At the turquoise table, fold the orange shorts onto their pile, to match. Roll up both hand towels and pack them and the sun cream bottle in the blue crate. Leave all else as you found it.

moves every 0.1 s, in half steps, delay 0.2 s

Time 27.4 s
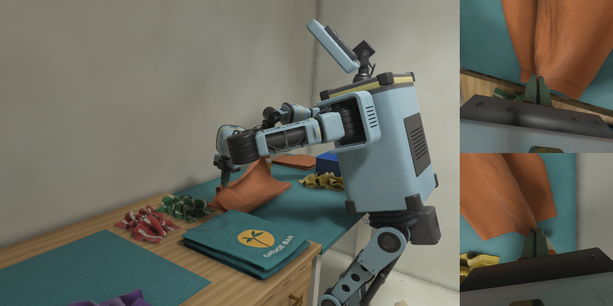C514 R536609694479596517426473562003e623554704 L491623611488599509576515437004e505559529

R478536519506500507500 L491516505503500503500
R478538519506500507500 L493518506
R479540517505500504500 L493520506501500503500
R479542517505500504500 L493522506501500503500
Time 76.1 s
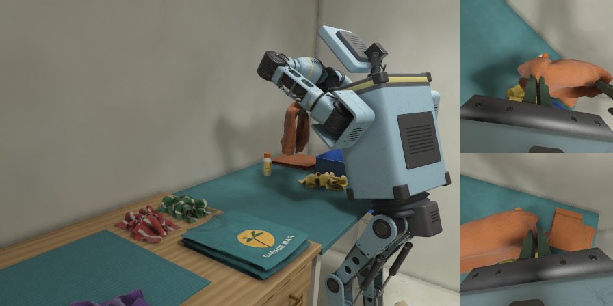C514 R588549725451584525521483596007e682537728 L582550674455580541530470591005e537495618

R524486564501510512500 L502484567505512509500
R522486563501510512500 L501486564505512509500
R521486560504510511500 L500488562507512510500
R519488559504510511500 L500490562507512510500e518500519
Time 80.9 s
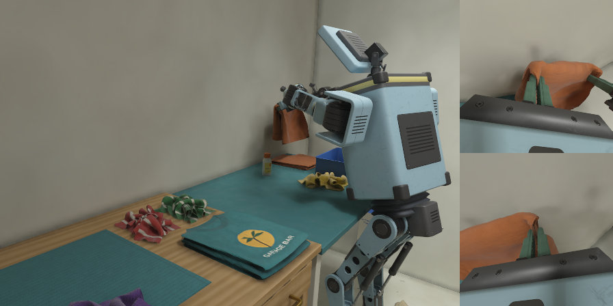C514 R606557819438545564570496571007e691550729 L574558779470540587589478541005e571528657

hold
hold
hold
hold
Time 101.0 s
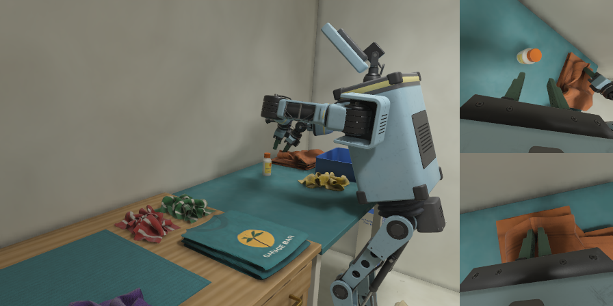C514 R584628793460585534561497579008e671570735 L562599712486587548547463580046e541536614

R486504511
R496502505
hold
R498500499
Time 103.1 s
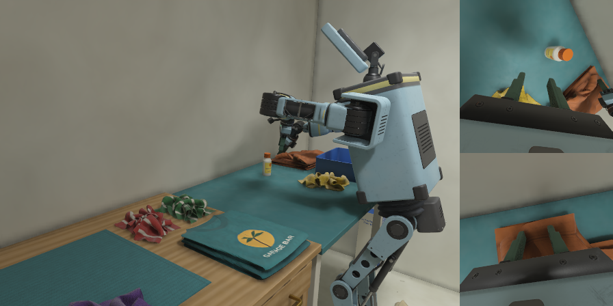C514 R580630796460585533560497580046e665570733 L564597695487596524510477597046e539533612

R524448487493502492500 L509498456494478493500
R526438486494502493500 L510498454494480493500
R526434481492504494500 L508500453495480491500
R528428482492504494500 L507500451495480491500
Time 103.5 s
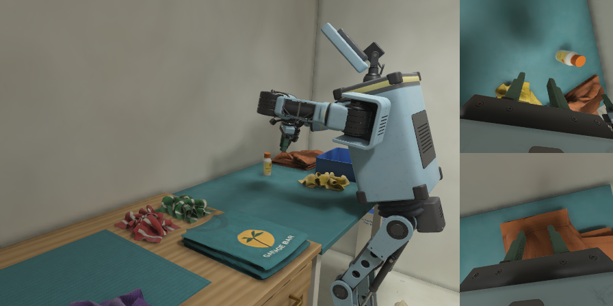C514 R585619793465589529562499578046e671564737 L566597684490598518491481598046e535531606

R528430482492502494500 L508500453494480493500
R518458489 L506500472
R506486496
L500500500
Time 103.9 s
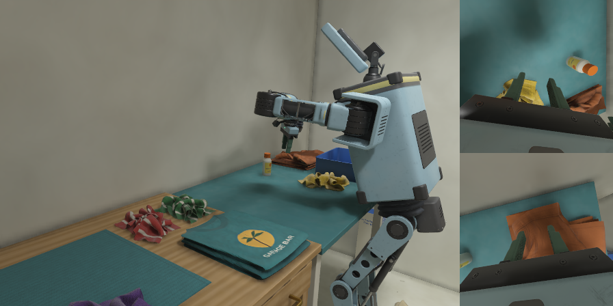C514 R590606789469592526564500577046e675560739 L567597675493599514477485596046e532532601

L500500500500500500500
hold
hold
R480520486504500502500
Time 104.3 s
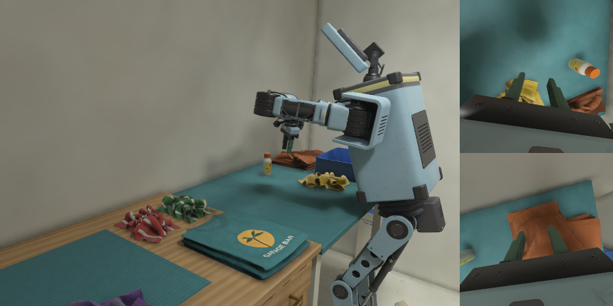C514 R591604789470592525564500577046e676559739 L568597674493599513476485596046e532531601

R460542473505500504503 L499500502
R451554467506500505500
R451550469506500507500
R451550467506500507500
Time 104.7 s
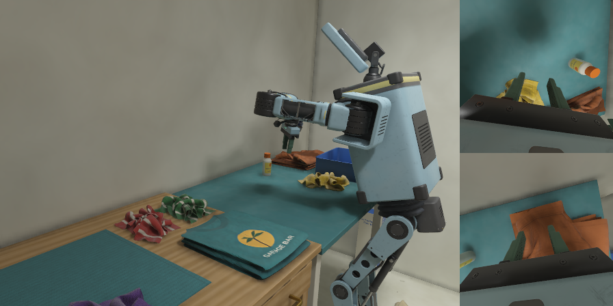C514 R587608786468591526564500577049e674561738 L568597674493599513476485596046e532532601

R455546468506500507500
R473530481
R492510494
R500500500
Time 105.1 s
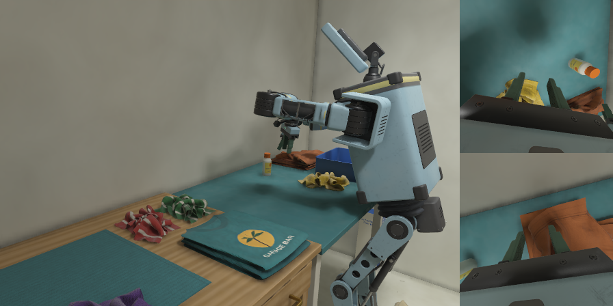C514 R577619779464588530564500577049e669567735 L568597674493599513476485596046e532531601

hold
R500502500
R500510500
R502520501
R502526501
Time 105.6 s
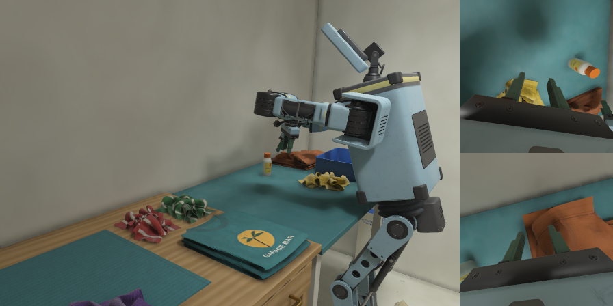C514 R576621778463588530564500577049e668568735 L568597674493599513476485596046e532531601

R502524501502500501500
R503524499
R503524499
R501526498
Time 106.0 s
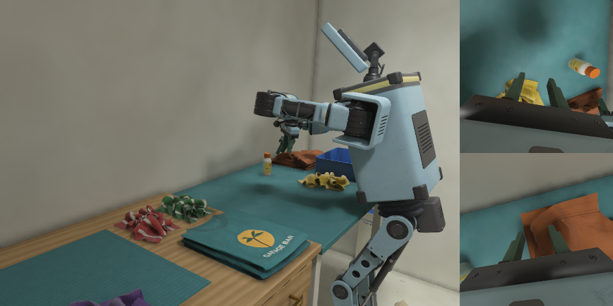C514 R576625778463588531564500577049e668570734 L568597674493599513476485596046e532532601

R501524498
R502524501
R502522501
R501516498
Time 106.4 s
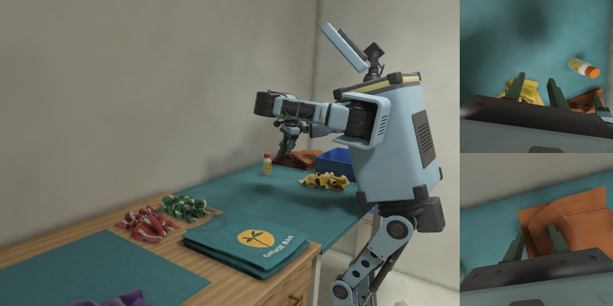C514 R576630778463588531564500577048e668572733 L568597674493599513476485596046e532531601

hold
hold
hold
R501502503500500500493
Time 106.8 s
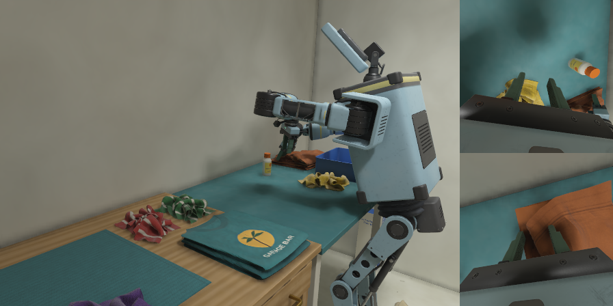C514 R577633778463588531564499577048e668573733 L568597674493599513476485596046e532531601

R503502503500500500486
hold
R501500503499500502493
R501500503
R501500503500500500492
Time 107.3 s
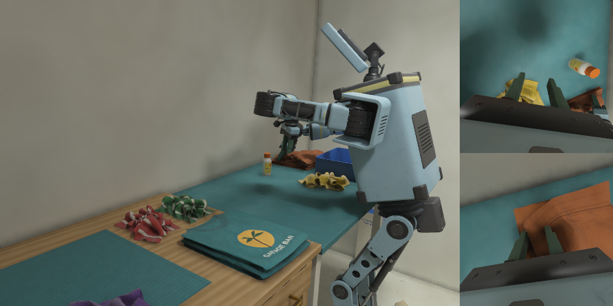C514 R577634778463588531564499577029e668573733 L568597674493599513476485596046e532532601

R501500503
R501500503500500500493
hold
R503502503
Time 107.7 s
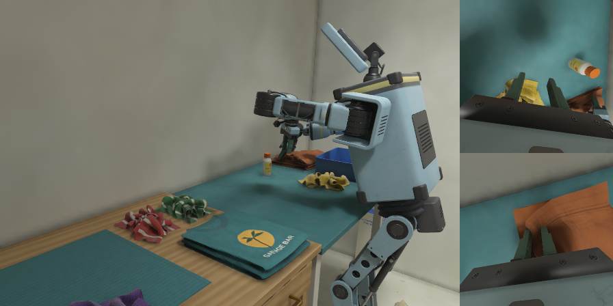C514 R577634779463587531564499577015e669573733 L568597674493599513476485596046e532531601

R504502502500500500493
R502500501500500500493
hold
hold
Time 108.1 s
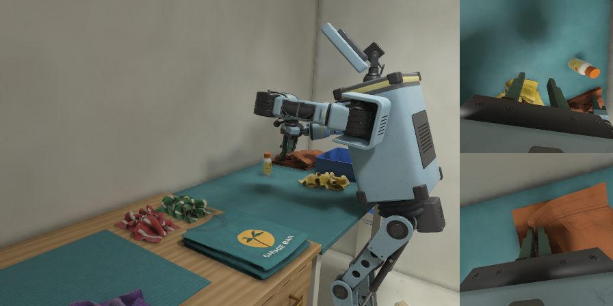C514 R578634779463587531564500577007e669573733 L568597674493599513476485596046e532531601

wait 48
R497490501501498498500
R495478502501494498500
R491474500501494498500
R490476502503494497500
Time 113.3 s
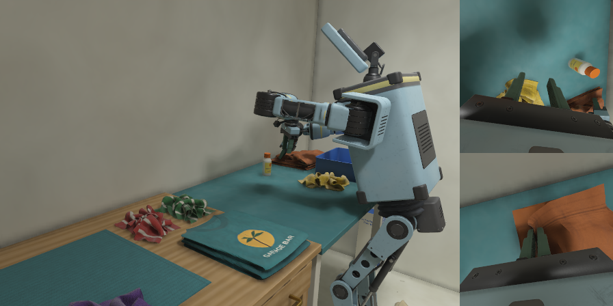C514 R578632779463588531563499578006e669573733 L568597674493599513476485596046e532532601

R488482501503494497500
R488488503503494499500
R488494503503492499500
R485496504504492500500
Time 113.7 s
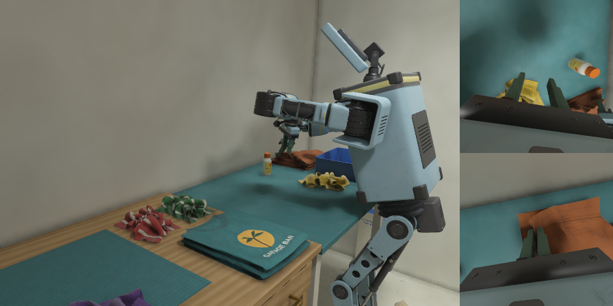C514 R576628780463588531559496580006e667570734 L568597674493599513476485596046e532531601

R484498506505492498500
R483500508505492498500
R481500507504492500500
R480502506504492500500
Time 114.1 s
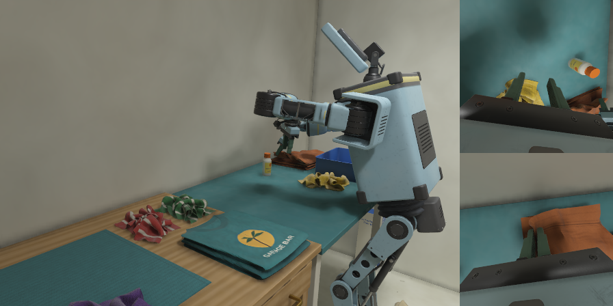C514 R572627781462587532554493584006e664570733 L568597674493599513476485596046e532531601

R479500508506492501500
R477498507507492499500
R478498510505492498500
R476500509504492500500
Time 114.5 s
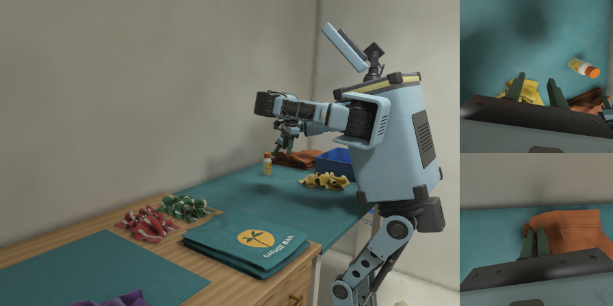C514 R568627783461586533549489587006e658569731 L568597674493599513476485596046e532531601

R487502505
hold
R499498502
hold
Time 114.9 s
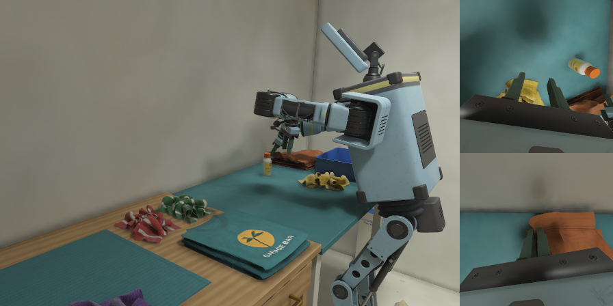C514 R565627784460585534546487588006e655569730 L568597674493599513476485596046e532531601

hold
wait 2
R509500495498504499500
R518500490496506500500
R522500490495508502500
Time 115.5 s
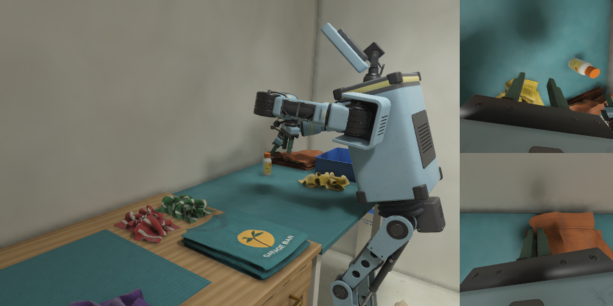C514 R565627784460585534546487588006e655569730 L568597674493599513476485596046e532531601

R523500488493508501500
R523500488494508499500
R520500489494508499500
R520500489494510499500
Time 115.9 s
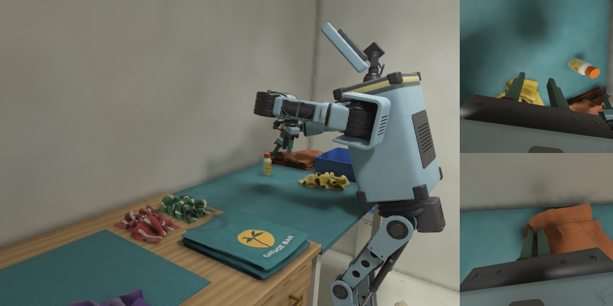C514 R568627782461586532551491586006e660569732 L568597674493599513476485596046e532531601

R518498489494510499500
R520496489494508499500
R519494487494506499500
R519488487495506498500
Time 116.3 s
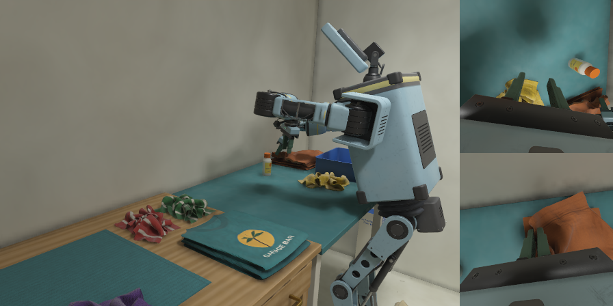C514 R573626779463588531556494582006e664570733 L568597674493599513476485596046e532532601

R518484489496506498500
R516480490496506500500
R518480489494506499500
R517476488495506498500
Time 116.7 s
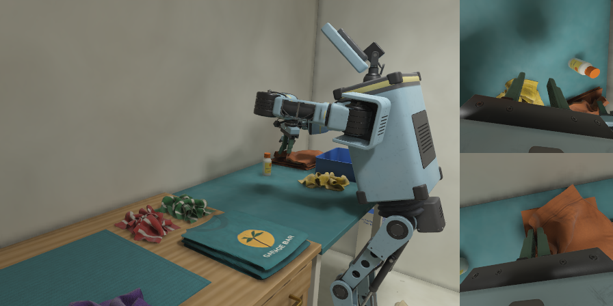C514 R577624777466589530561497580006e670569735 L568597674493599513476485596046e532532601

R517476488495506498500
R517480486495506498500
R519484487495506498500
R518488489495506498500
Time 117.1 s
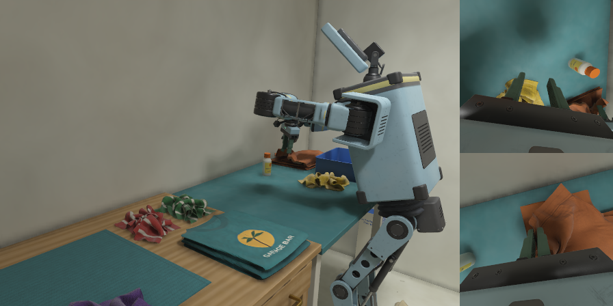C514 R581619774468591527564500577006e673567736 L568597674493599513476485596046e532531601

R517492488494506499500
R519498487494508499500
R519500487495508498500e515494505
R519502487493510497500e514494504
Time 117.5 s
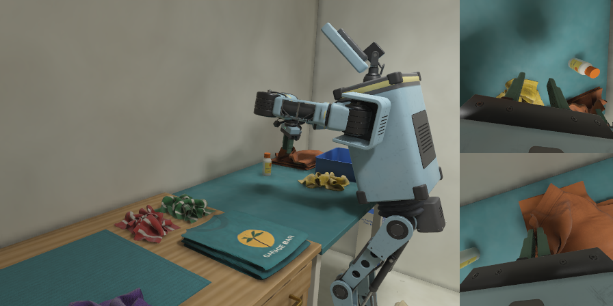C514 R584617772470592525567501574006e675566737 L568597674493599513476485596046e532531601

R519502487493510497500
R520502485494510499500
R520504485494510499500
R520506485495510498500
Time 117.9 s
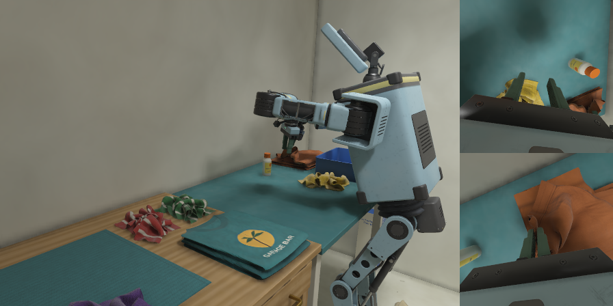C514 R589617769473594523572504569006e678566737 L568597674493599513476485596046e532532601

R519508487495510498500
R520510485492510498500
R520512485492510498500
R513508491496506498500
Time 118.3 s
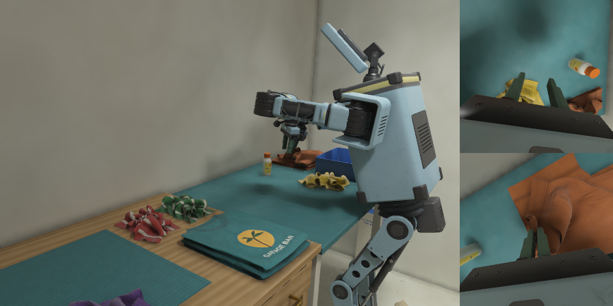C514 R593618766476595521577506564006e682566738 L568597674493599513476485596046e532532601

R503502497
hold
hold
hold
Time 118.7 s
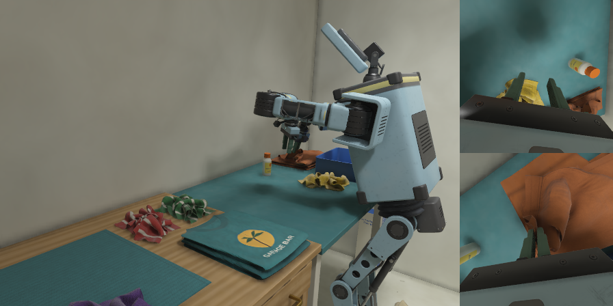C514 R596620764477596519580507560006e684567737 L568597674493599513476485596046e532532601

R489496504504496502500
R478492505509492504500
R473490507511490505500
R474490508511490505500
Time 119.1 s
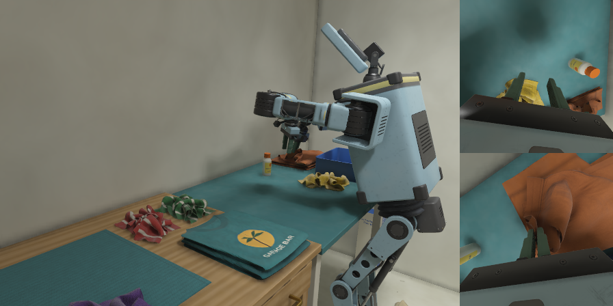C514 R594619765476595520579507562006e683567737 L568597674493599513476485596046e532532601

R474490508510490507500
R474492508510490507500
R474492508511490505500
R474490508511490505500
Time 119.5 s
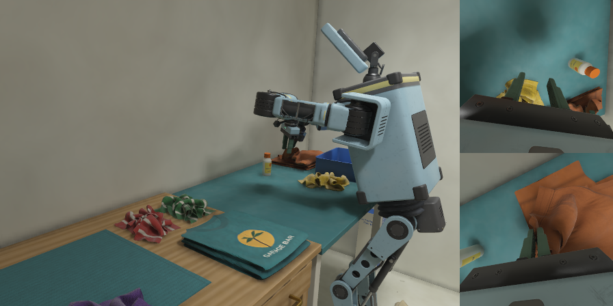C514 R588617766470592526574505568006e681567737 L568597674493599513476485596046e532532601

R473490505510490507500
R474490508512490508500
R474490508513490506500
R475490506511490505500
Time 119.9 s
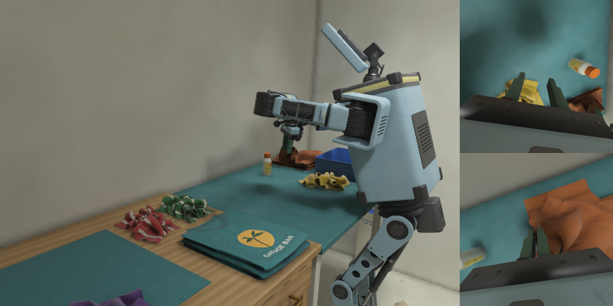C514 R583615768464588530568502573006e679567737 L568597674493599513476485596046e532532601

R483494503
R495498502502498501500
hold
hold
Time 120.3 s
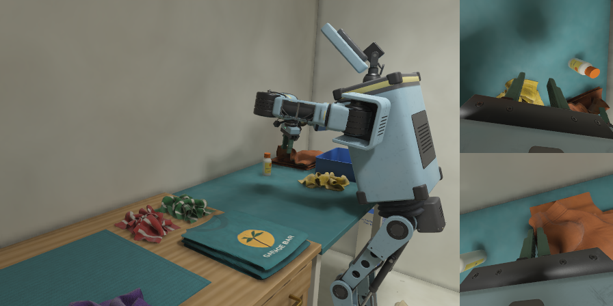C514 R578614769460585534564500577006e677567737 L568597674493599513476485596046e532532601

hold
R498492510
R497484521501500503500
R495482524
R495488524501500503500
R492490523
